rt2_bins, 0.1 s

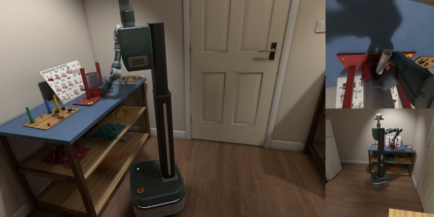R 321 -495 840, 63 -75 -19, 22 41 -88, 43, tips 16 17 124, 25 75 125, 6 76 125, -10 40 59, -21 40 54. Base. Camera 88 1136 1349, -15 -89 -43, -98 19 -7

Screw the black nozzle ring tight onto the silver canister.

0 128 128 128 149 116 128 180 129 128 127 128 128 128 128 128 128 128 128 128 128 129 127 128 128 128
